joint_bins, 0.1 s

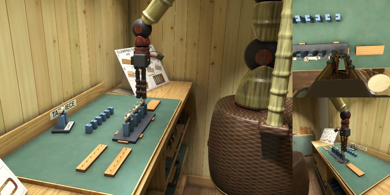R joints -5 1 36 103 0 40 -5, 502 40 127, 0 0 -100, 17 -99 0, 16. Torso joints 267. Camera 16 1031 444, 41 -87 -29, -90 -43 0

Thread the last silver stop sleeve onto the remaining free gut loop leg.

128 126 127 129 128 131 128 32 128
